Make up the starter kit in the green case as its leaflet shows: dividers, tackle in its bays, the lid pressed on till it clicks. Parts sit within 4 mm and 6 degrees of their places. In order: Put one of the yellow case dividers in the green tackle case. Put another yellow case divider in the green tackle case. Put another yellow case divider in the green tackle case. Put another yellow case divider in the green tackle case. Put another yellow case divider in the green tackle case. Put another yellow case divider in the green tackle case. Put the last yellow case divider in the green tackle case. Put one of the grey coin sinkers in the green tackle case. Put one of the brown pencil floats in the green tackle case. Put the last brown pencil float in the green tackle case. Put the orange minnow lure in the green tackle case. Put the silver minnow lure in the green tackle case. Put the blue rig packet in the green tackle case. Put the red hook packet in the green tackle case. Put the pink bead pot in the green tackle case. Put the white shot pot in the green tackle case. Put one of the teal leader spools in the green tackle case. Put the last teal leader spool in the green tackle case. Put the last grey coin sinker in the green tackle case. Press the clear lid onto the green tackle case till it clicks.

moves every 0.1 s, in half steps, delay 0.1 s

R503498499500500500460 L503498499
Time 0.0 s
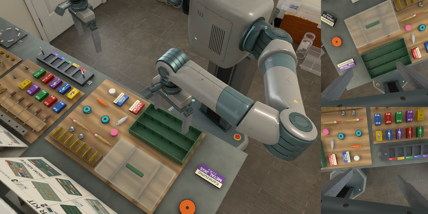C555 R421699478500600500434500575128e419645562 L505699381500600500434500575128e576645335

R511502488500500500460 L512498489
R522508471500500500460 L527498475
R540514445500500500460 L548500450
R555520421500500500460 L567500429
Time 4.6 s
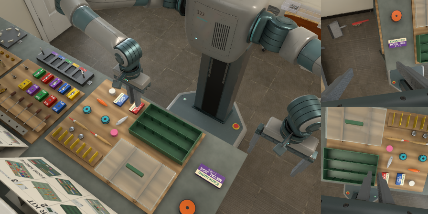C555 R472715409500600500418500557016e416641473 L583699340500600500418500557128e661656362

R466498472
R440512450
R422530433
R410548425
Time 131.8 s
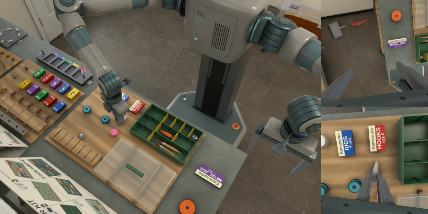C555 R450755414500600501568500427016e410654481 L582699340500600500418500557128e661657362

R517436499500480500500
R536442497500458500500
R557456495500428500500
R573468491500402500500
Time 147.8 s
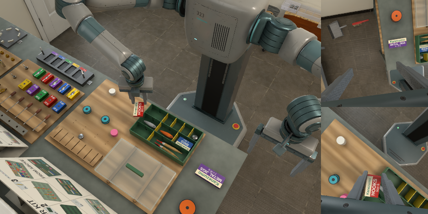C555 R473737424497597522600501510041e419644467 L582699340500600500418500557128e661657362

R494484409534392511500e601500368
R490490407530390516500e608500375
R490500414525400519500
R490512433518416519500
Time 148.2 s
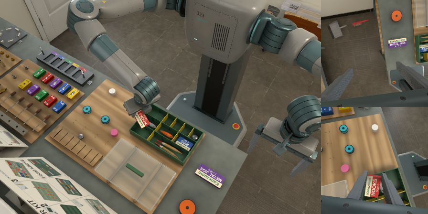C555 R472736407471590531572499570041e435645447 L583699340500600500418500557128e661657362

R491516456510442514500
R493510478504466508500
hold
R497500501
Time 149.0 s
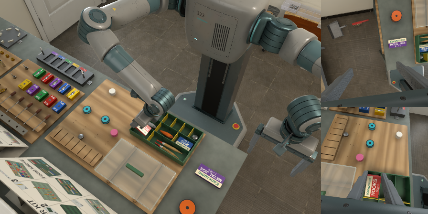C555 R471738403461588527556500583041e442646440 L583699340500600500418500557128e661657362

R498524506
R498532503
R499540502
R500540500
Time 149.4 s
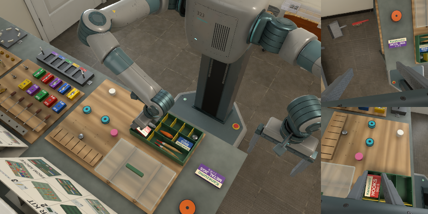C555 R470744403461588527556500583041e441649440 L583699340500600500418500557128e661657362

R501534503
R501522503
R499512504
hold
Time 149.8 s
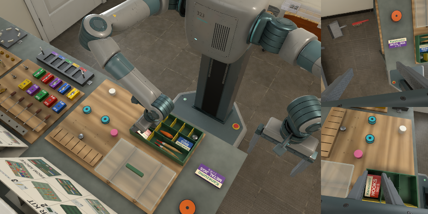C555 R470748403461588527556500583041e441652439 L583699340500600500418500557128e661657362

hold
hold
R499500502500500500510
R499500502500500500506
hold
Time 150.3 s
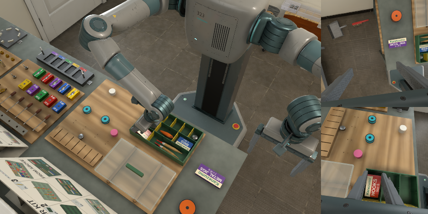C555 R470748403461588527556500583048e441653439 L583699340500600500418500557128e661657362

R501498503
R501496503
R501492503
R499486502498498499500
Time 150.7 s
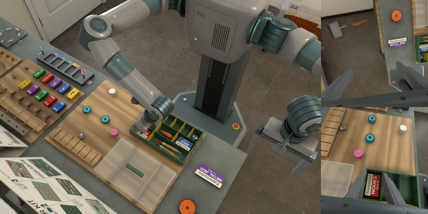C555 R470747403461588527556500583047e441653439 L583699340500600500418500557128e661657362

R493478500496484495500
R483472496495464489500
R465472491493436481500
R450476488491414474500e419476585
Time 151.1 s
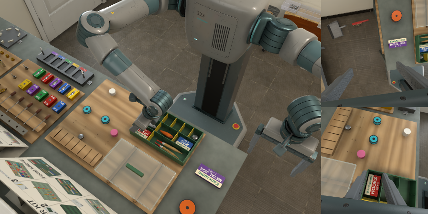C555 R467744402462591515535499594047e437649444 L583699340500600500418500557128e661657362

R438484488492400468500e405486605
R436490488496394466500e403500616
R436498491502394468500e414514611
R440502493507396468500
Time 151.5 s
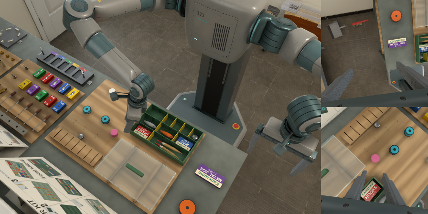C555 R457743400478597496476499597047e421648462 L582699341500600500418500557128e661657362

R443510495510398471500
R445514499513402473500
R452522504516410477500
R463526504514424483500
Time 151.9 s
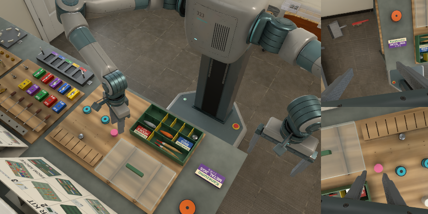C555 R449745399494600496434499575047e413654474 L583699340500600500418500557128e661657362

R478522504511444488500
R491514503506468494500
hold
hold
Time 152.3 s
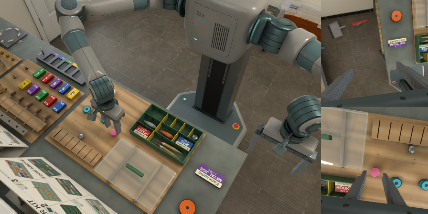C555 R446748399500600500417500556047e412657475 L583699340500600500418500557128e661657362

hold
hold
R496520502
R494540501e503522488
R496546502e504522486
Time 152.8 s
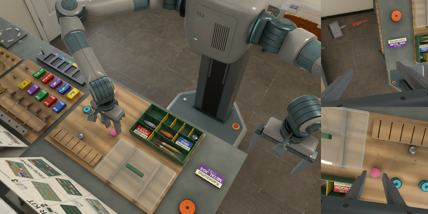C555 R446752399500600500417500556047e412659474 L583699340500600500418500557128e661657362

R497534501
R501518503
hold
hold
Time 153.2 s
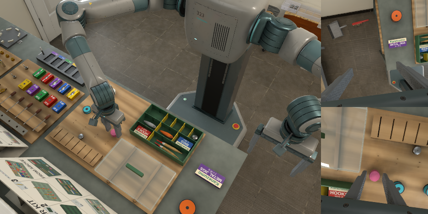C555 R446755399500600500417500556047e413660473 L583699340500600500418500557128e661657362

hold
R499500502500500500481
hold
hold
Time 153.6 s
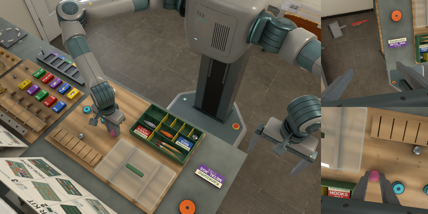C555 R446755399500600500417500556031e413660473 L583699340500600500418500557128e661657362

R501498503500500500495
R501496503
R501484503
R499468502
R498450503
R505436503
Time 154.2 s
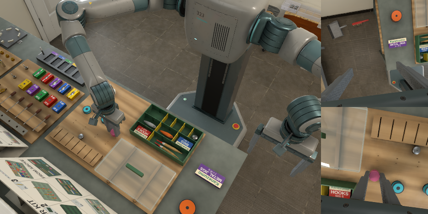C555 R445751399500600500417500556031e412658474 L583699340500600500418500557128e661657362

R532436507
R564442509
R598458512
R618468514e530472455
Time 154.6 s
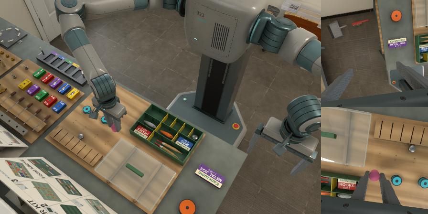C555 R452743400500600500417500556031e414653472 L582699341500600500418500557128e661657362

R629480516e537476445
R633486517
R635492518
R635496518
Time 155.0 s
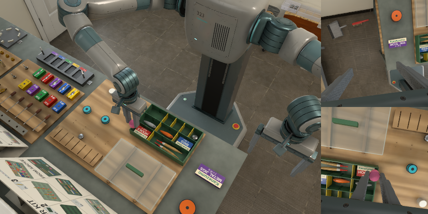C555 R476739402499600500417499556031e421649463 L583699340500600500418500557128e661657362

R635500518
R635502518
R635508518e572498421
R629514516
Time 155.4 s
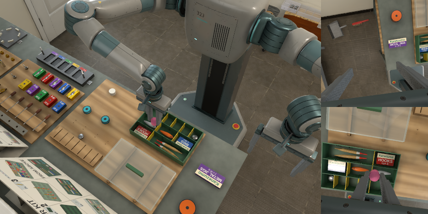C555 R495739404499600500417499556031e431648450 L583699340500600500418500557128e661657362

R608522515
R580526513
R547520510
hold
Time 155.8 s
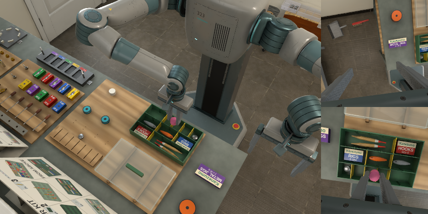C555 R512743406499600500417499556031e440650441 L583699340500600500418500557128e661657362

hold
hold
hold
R502504501
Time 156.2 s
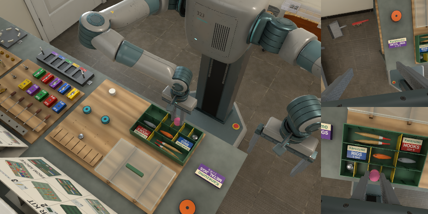C555 R514744406500600500417500556031e441650440 L583699340500600500418500557128e661657362

R502512501
R500520500500502500500
R499526502
R499524502
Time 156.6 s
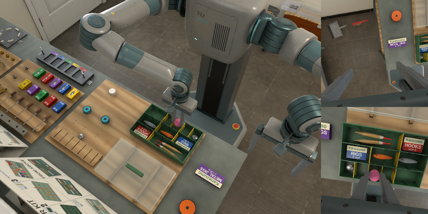C555 R514748406500600500418500557031e441652440 L583699340500600500418500557128e661657362

R501518503
R501510503
hold
hold
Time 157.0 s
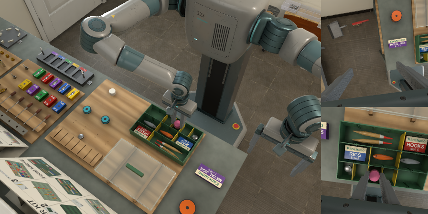C555 R514750406500600500418500557031e441654439 L583699340500600500418500557128e661657362

hold
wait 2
R499498502500500500510
R499498502500500500506
hold
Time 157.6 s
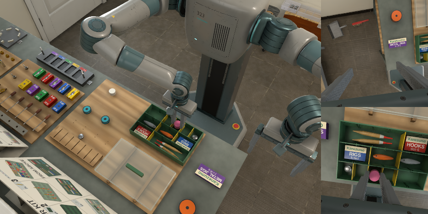C555 R514750406500600500418500557039e441654439 L583699340500600500418500557128e661657362

hold
R501494503
R501488503
R492478509
R475472519
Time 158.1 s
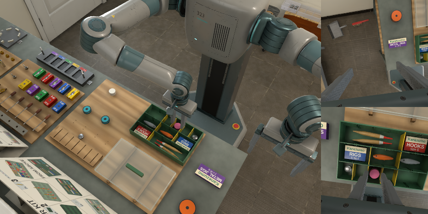C555 R514749406500600500418500557037e441653440 L583699340500600500418500557128e661657362

R448470535e456472545
R421474553
R401478566500500500509
R391484574
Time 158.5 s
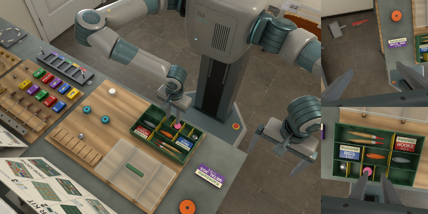C555 R505744412500600500418500557037e431649450 L583699340500600500418500557128e661657362

R388488577
R387494579e414496621
R387496579e424496625
R386498577e428500632
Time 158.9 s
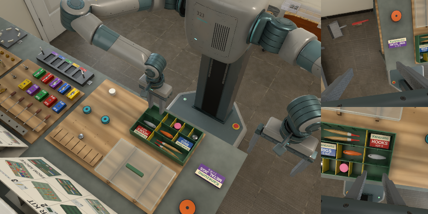C555 R487743424500600500418500557046e416648470 L582699340500600500418500557128e661657362

R386498577e435506637
R387502579e441510641
R387504579e453512642
R388506577e460514646
